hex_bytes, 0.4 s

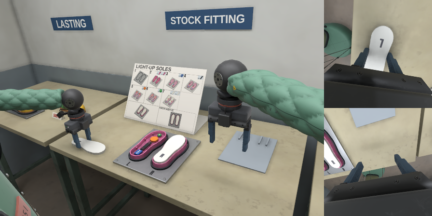R 167 411 603, 0 100 0, 83 0 -56, 90. L -400 556 899, 0 100 0, 50 0 87, 52. Base. Camera 574, -3 42 91, 100 8 0

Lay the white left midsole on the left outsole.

8008008008008008002DB7D98045FF8038007C78D8800800800
